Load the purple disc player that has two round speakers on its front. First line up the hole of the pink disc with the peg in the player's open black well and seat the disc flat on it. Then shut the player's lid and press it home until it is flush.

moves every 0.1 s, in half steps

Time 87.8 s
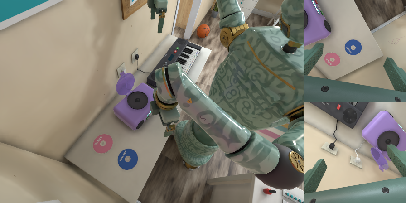C558 R513600423500600501527501404110e577547459 L519619301501600500528499404110e575579259

R502498500500500500488 L502500500500500500496
R503498504499498504500 L492498501501504504500
R505498507496494511477 L476498504500508510494
R510498511492492515500 L459498507501514518500
R512496512491490520483 L443496512500518524493
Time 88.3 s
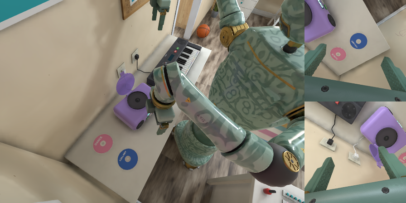C558 R515600425491600496532499405067e580550464 L512619302491600500521502402093e574581260

R513494514491490522500 L435496511501520528500
R511494514491490522482 L433496511501522530493
R510496512489490520500 L433494511501522530500
R512496512489488520483 L431494512501522530493
R513494514491488522500 L431494512499524533500
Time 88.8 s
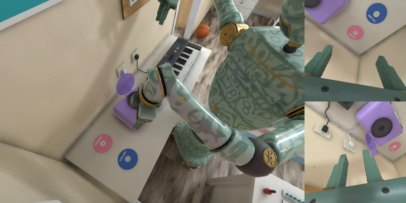C558 R518599428472595485542498409028e588566477 L494618305467594506499506400079e570588265

R513494514491490522483 L433494511499522533494
R512496512493492517500 L441492510501520528500
R510496509494492513500e492574515 L453494510502516522500
R507496507496494513500e506548511 L459496509501514520500
R509496507496494513489e528516510 L457494507501514520493
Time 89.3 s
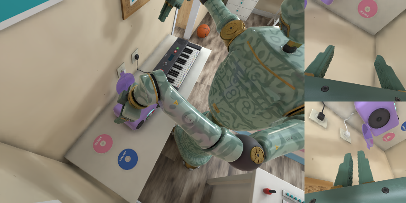C558 R520598431459588477549500413000e589586483 L479617308449585513482504402066e569593269

R511494506494494511500e544498511 L451492508500518524500
R510496509494494511500e548490508 L447492511500518526497
Re531490505 L453494510502516522500
L467494508501510516500
L484496503
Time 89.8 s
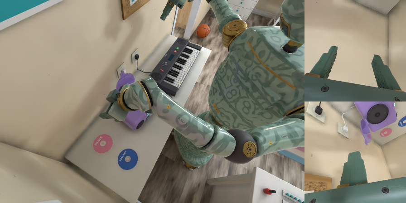C558 R521597432455585473552500414000e597585485 L468616310437575521469500405063e567595273

hold
L502498498500500502500
hold
L500500500
R500500500
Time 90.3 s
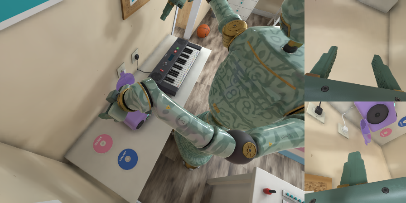C558 R521597432455585473552500414000e597585485 L468616310436574521469500405063e567596273

R500506500e506498499 L500506502e498512502
R500514500e512496498 L502516500e496526501
R500524498e515500495 L500526500e494538499
R500532498e517506493 L500532498e491544495
R500540498e519512493 L500542498e491552493
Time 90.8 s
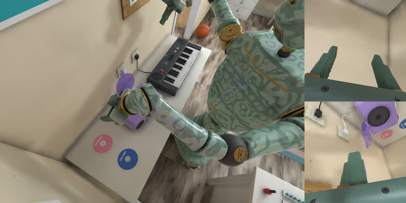C558 R521604432455585473552500414000e600585485 L468623310436574521469500405063e566604273

R500544500500500500500e519512493 L500546498500500500500e491556493
R502544500e515516493 L500546500e491554493
R502538500e511520492 L500536500e490546491
R500538500e509522492 L500538500e490548491
R500536500e507524493 L502538500e490546491
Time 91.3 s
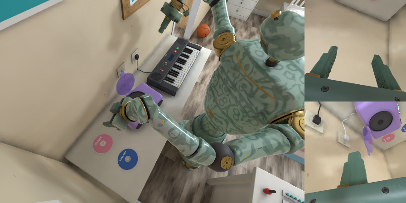C558 R520616432455585473552500414000e604590483 L467635310437574521469500405063e564618270

R500534500e507522493 L502536500e490544491
R502534500e507522491 L500534500500500498500e490542491
R502538500500500498500e507528491 L500538500e488548492
R500542500e505532491 L500542500e488554488
R498544500e507532491 L500544500e490556488
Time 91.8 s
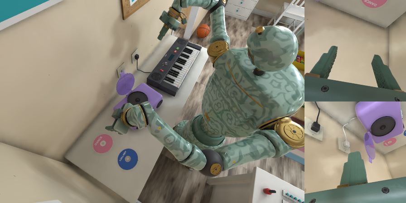C558 R520626432456585473552499414000e606597480 L467646310437575521469500405063e561631268

R502540498e507532491 L502540500e490552488
R502538500e507530491 L502536500e488550488
R500540500e506532489 L500540500e488550488
R500544500e506536489 L500546500e488554488
R502542500e506536489 L500542500e488552488
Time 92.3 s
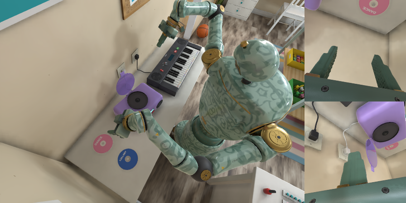C558 R520638432455585473552500414000e608606478 L467658310437575521469500405063e558645264

R502540500e506534489 L502538500e488550488
R502538500e506534489 L502536500e488548488
R502538500e504534489 L500538500e488548488
R500538500e506534489 L500540500e488548488
R500538500e504536487 L502538502e488548488
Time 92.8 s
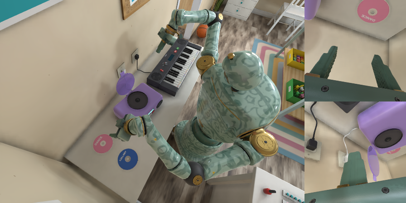C558 R520649432455585473552500414000e610616475 L467668310437575521469500405063e555658261

R502540500e506538487 L502538500e486548488
R502540502e508538487 L502540500e486548488
R502536502e508536485 L502536502e486546488
R502538500e506538485 L502536502e486544486
R502540500e508540485 L502536500e486544486
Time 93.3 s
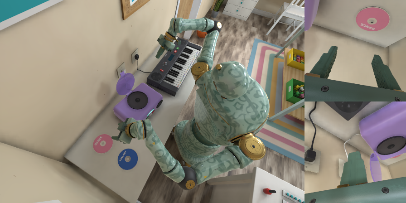C558 R520659432455585473552500414000e612626471 L468679310437575521469500405063e551671258

R502534500e507540483 L502534500e486542486
R504526501e507536481 L502524500500500502500e484536487
R504516501e508524485 L502514502e488524490
R504508499500500502500e507510493 L502504502e495508495
R504502501e504500497 L504498501
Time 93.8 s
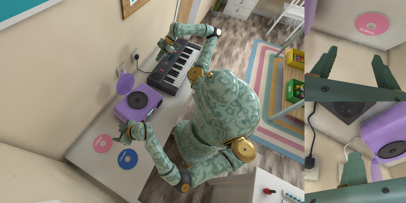C558 R521664432454585473552500414000e614634467 L468683310436574521469500405063e547679255

hold
hold
hold
hold
L488516502
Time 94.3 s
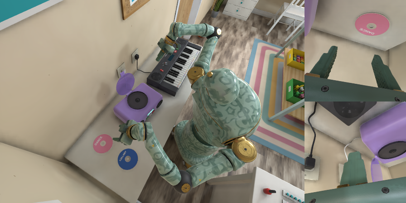C558 R521665432455585473552500414000e614634467 L468684310436574521469500405063e548679255

L470538505
L455558508
L445570509
L441576510
L443574510
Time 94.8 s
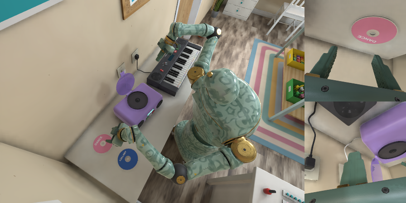C558 R521665432455585473552500414000e614634467 L454701312437575521469500405063e546685263

L455558508
L468540505
L484520501
hold
hold
hold
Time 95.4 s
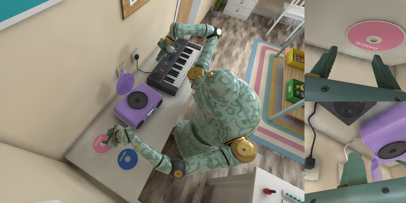C558 R521665432455585473552500414000e614634467 L448709313437574521469500405063e545686269

hold
L492514503
L483530507
L477538510
L479536508
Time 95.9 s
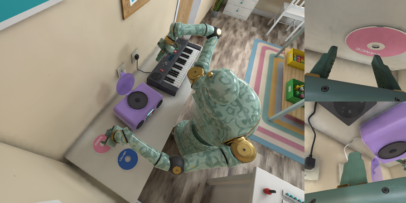C558 R521665432455585473552500414000e614634467 L445714314437575521469500405063e544687273

L488526504
L496518501498500502500
L500514500
L500512502
hold
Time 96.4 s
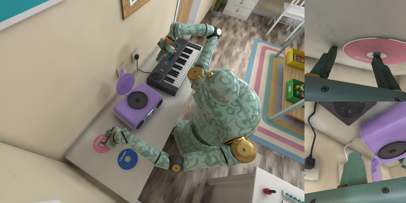C558 R521665432454585473552500414000e614634467 L443720315436574521468499405063e544688275

hold
hold
L500502500500500500478
hold
hold
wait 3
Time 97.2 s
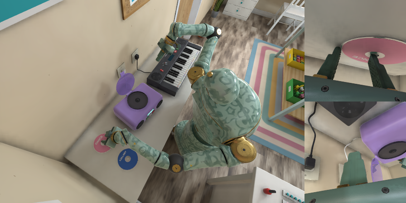C558 R521665432455585473552500414000e614634467 L443720315436574521468500405050e544689275

L506484501
L513462508
L527438528500504500500
L540428548500508498500
L548424557500508498500e493474497
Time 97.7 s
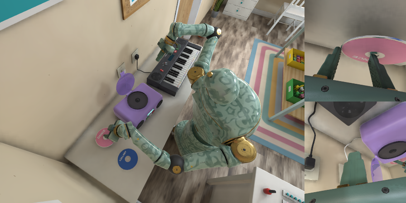C558 R521665432455585473552500414000e614634467 L450706322437574523465500406050e544686273

L551422560500508500500
L553424564500508500500
L556430570500510498500
L564448577500518498500
L569464584500526500500
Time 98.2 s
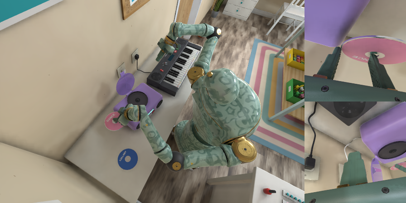C558 R521665432455585473552500414000e614634467 L465689341440574530455499411050e542680276

L573482587500530500500
L576494589500532500500
L576500589500534500500
L575502587502534498500
L576504589502534498500
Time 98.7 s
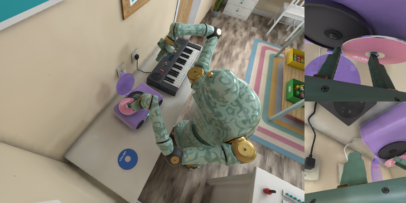C558 R521665432455585473552500414000e614634467 L485688365452574547430500428050e542681282

L573502585500532500500
L560502567500526500500
L542502546500518500500
L522500525500510500500
hold
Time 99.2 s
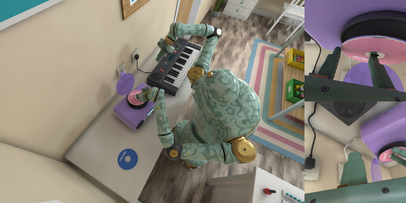C558 R521665432455585473552500414000e614634467 L496689378461574554419499442050e542682290

hold
hold
hold
L503506491
L504514485
L502514488
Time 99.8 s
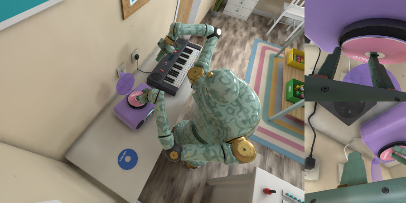C558 R521665432455585473552500414000e614634467 L496691376461574554419500442050e542684288

L501510494
L502506500
L502502500500500500510
L502498500500500500505
hold
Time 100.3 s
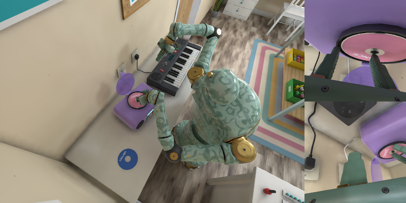C558 R521665432455585473552500414000e614634467 L496692376461574554419500442055e542685287

hold
hold
L502486498
L505472495
L508464488
L512466486
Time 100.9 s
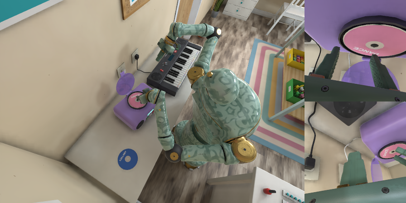C558 R521665432455585473552500414000e614634467 L497687375461574554419500442055e542682286

L509478490
hold
hold
hold
R487492484500506498500e477492506 L490492479
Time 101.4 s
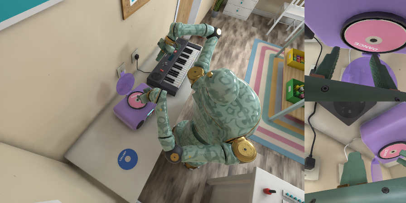C558 R521665432455585473551500414000e614634467 L498684373461574554419499442055e541680285

R470486466502514498500e451482510 L476486455
R453482447501520496500e423472511 L462478431
R440478435501526496500e401460504 L456474416
R436474432499530496500e402438482 L452470409
R436474430499530496500e407428463 L452468409
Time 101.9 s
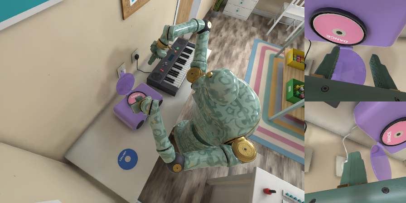C558 R506659416454587485530499405000e593623467 L487678352461574555419500442055e542678274

R437474429500528498500e411430450 L454470408
R435474428500528498500e409438442 L455472412
R435472428499530496500e408446434 L464476431
R437474429499530496500e409456428 L476484453
R437474429499528496500e412464423 L488492476
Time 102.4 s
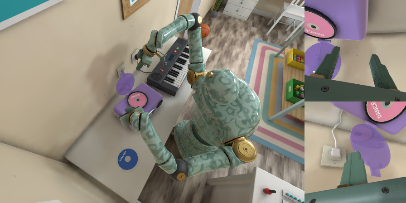C558 R490653399455589497506499400000e568607450 L478672335461574555418500442055e543674266

R435474430500528498500e413474419 L497496492
R433474436500528498500e416486421
R429476451499526496500e412506432
R425482490500516498500e418534471
R428492528e430552508
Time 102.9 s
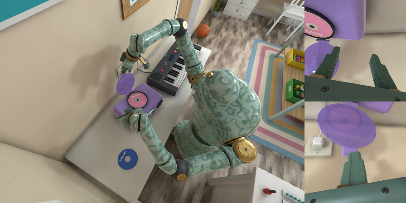C558 R469647387459591507482500402000e545606432 L477672334461574554419500442055e543674266

R444512540e449552525
R465528532e466544526
R481534519e476538524
R489532510e485526519
R509518494e497506507 L502498500
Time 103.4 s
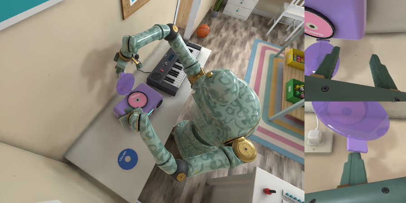C558 R462655393459591507482500402000e536617438 L477672334461574554419500442055e543673266

R531500477e508490499
R543492466e513484494
R548494461e515482491
R554498459e507488493
R563500451e505488491
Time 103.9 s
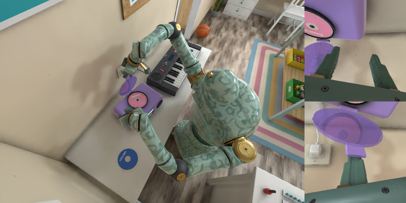C558 R474654383458591507482500402000e539614437 L477672334461574554419500442055e543673266

R570510446e506486485
R573524441e499490482
R571536441e495492481
R570546446500500500500e488498478
R565558451e478506475
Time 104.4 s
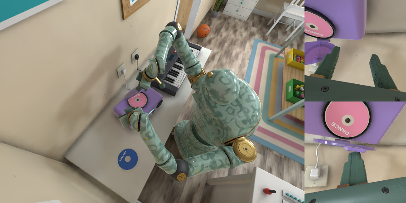C558 R493663367458590508482500402000e538611432 L477672334461574554419500442055e543673266

R556570456e469514475
R547576464500500498500e463520474
R540580471e464522469
R527568479e474516476
R518554487e477518484
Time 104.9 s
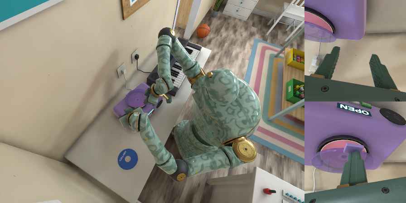C558 R503683359458590508482500402000e530615425 L477672334461574554419500442055e543674266

R511536492e480518491
R506526497e483518495
R502516500e488514498
R502512500
R500512500
